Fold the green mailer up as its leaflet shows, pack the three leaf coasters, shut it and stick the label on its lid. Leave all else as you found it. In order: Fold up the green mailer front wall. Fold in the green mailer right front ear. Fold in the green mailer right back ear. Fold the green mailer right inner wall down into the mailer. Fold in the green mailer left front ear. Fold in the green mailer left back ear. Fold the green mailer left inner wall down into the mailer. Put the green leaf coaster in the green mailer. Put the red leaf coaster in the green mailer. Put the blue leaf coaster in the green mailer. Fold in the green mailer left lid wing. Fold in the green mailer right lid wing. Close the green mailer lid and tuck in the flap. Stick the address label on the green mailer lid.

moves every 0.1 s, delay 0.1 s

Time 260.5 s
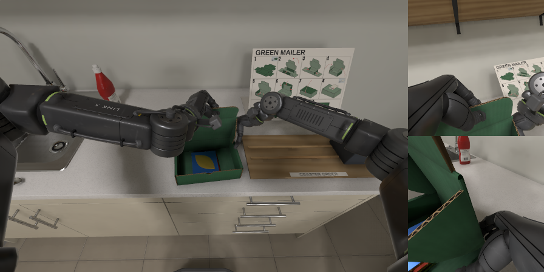C547 R524614349466581452442523578064t515500604i517576605m503576605r489577603l477578591e599563294 L510571341557570542513543410000t513468604i518459605m505459604r489460603l476460592e413539299 E500548

Rt488508499 L501503488515501502500
L501505485521501503500e507514505
Rt487508499 L502506485524500503500e508520506
L502506487525501503500
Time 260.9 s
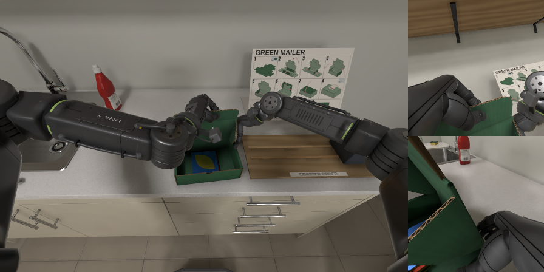C547 R524614349466581451442523578063t515501604i517576605m503576605r489577603l477578591e598563294 L510572338556565551511555417000t513468604i518459605m505459604r489461603l477460592e414542300 E500548

Rt487509499 L501506489526500502500
L501506492524500502500e495568492
Rt486509499 L500507494523499502500e495563490
L500507496520499502500e497546489
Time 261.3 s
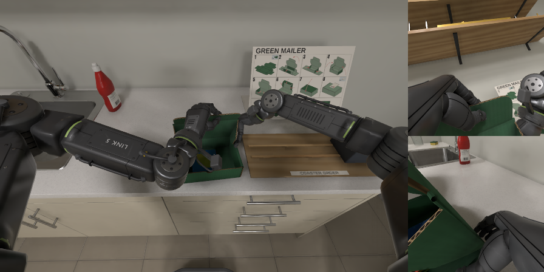C547 R524613349466581451442523578063t514501604i517576605m503576605r489577603l477578591e599562294 L511573335555548568508579439000t514468604i518458606m505459604r489462602l477461591e415560300 E500548

Rt486510499 L500508498517499502500e499533491
L500506500511500501500e498521493
Rt487510499 Le499512496
hold
